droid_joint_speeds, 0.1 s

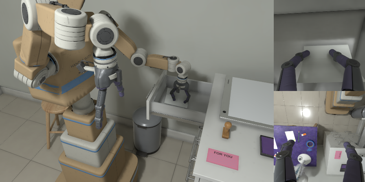R joints 153 3 146 69 74 77 132, 406 -368 1247, 0 0 -100, 0 100 0, 126, tips 0 -74 146, 0 74 147. L joints 40 6 8 52 -32 -92 22, 491 319 772, -1 0 -100, -100 1 1, 50, tips 0 34 146, 0 -33 147. Torso joints 525. Camera 677 -818 1691, -31 74 -60, 93 37 -3

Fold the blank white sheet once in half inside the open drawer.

[0.01, 0.00, -0.01, 0.01, 0.00, 0.00, 0.00, 0.00, 0.000, 0.000, 0.000, 0.000, 0.000, 0.000, 0.12, 0.07, -0.26, -0.50, 0.22, 0.43, -0.08, 0.60, 0.000, 0.000, 0.000, 0.000, 0.000, 0.000, 0.000]
